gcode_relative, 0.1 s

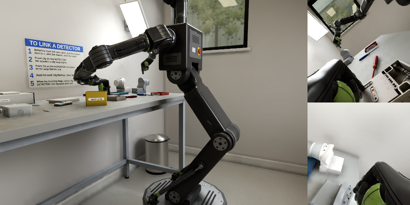R 534 -400 1026, 7 19 -98, 94 -33 1, 0, tips 21 44 81, 17 48 125, 6 43 74, -10 40 66, -22 38 60. L 442 163 889, -6 -51 -85, 9 85 -52, 0, tips 21 -44 80, 17 -48 124, 6 -44 74, -10 -41 66, -22 -39 60. Base. Camera -474 1201 988, 49 -86 -12, -87 -49 -1

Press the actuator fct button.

T2 G91 G1 X-0.3 Y0.6 Z-0.2
